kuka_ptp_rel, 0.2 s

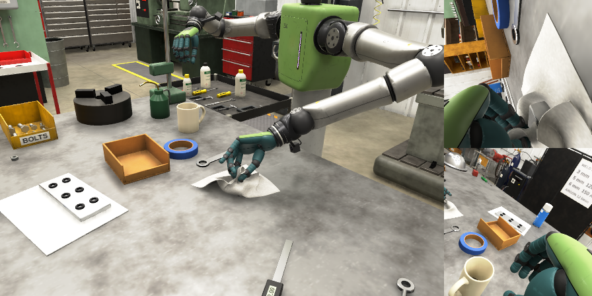R joints 71 63 -60 124 85 -49 20, 477 -119 1136, 8 37 -93, 70 64 32, 25, tips 15 27 124, 21 66 125, 4 67 126, -13 67 121, -28 70 110. L joints 6 90 -38 119 -11 -27 31, 501 447 945, 63 52 -58, -64 77 0, 1, tips 15 -35 125, 21 -51 126, 3 -51 126, -13 -48 121, -28 -86 110. Camera 799 1168 1398, -30 -85 -43, -94 33 1

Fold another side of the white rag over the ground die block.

L: GRIP(36.5)
L: SET_thumb({thumb_x -1.0, thumb_y 22.0, thumb_z 2.4})
L: SET_index({index_x 0.0, index_y -19.1, index_z 0.5})
L: SET_middle({middle_x 0.2, middle_y -18.2, middle_z 0.0})
L: SET_ring({ring_x 0.5, ring_y -19.8, ring_z -0.1})
L: SET_little({little_x -0.6, little_y 4.8, little_z 0.2})
